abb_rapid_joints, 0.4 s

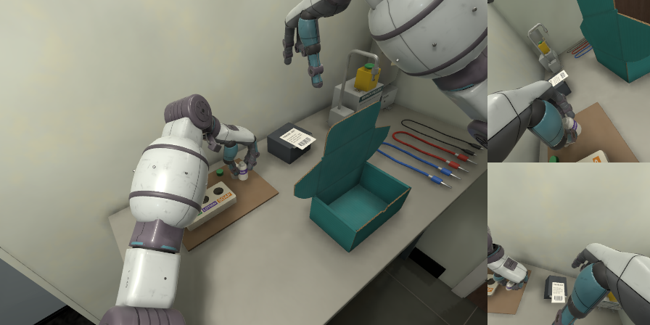R joints 97 19 -42 97 39 -110 45, 802 -38 1226, 0 0 -100, 100 0 0, 85, tips 21 -14 152, 22 130 152, 9 54 93. L joints 76 26 -35 79 71 -83 -39, 833 122 947, 0 0 -100, -35 94 0, 21, tips 22 -36 153, 33 -78 154, 9 -78 155. Torso joints 469. Base. Camera 276 252 1471, 73 -18 -67, -31 -95 -8
T_ROB_R: MoveAbsJ [96.5,18.9,-41.9,96.7,38.5,-110.2,45.2], vmax, fine, tool0;
T_ROB_R: g_MoveTo 85.4;
T_ROB_R: Set_thumb [21.4,-13.9,151.8];
T_ROB_R: Set_index [21.7,129.6,152.4];
T_ROB_R: Set_middle [8.8,54.3,93.2];
T_ROB_L: MoveAbsJ [76.3,26.4,-35.3,78.9,71.2,-83.3,-39.4], vmax, fine, tool0;
T_ROB_L: g_MoveTo 21.5;
T_ROB_L: Set_thumb [21.9,-36.3,153.2];
T_ROB_L: Set_index [33.4,-78.4,154.3];
T_ROB_L: Set_middle [9.2,-78.0,154.6];
Set_torso [469.2];
Set_base [0.0,0.0,0.0];

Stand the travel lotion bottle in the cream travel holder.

T_ROB_R: g_MoveTo 85.7;
T_ROB_R: Set_thumb [21.2,-13.5,151.9];
T_ROB_R: Set_index [22.3,129.9,153.3];
T_ROB_R: Set_middle [8.8,54.2,93.0];
T_ROB_L: MoveAbsJ [72.8,33.7,-31.1,81.0,75.7,-85.2,-44.4], vmax, fine, tool0;
T_ROB_L: g_MoveTo 6.6;
T_ROB_L: Set_thumb [22.9,-53.6,149.1];
T_ROB_L: Set_index [32.4,-71.4,152.3];
T_ROB_L: Set_middle [8.5,-68.9,151.5];
Set_base [0.0,-0.1,0.0];
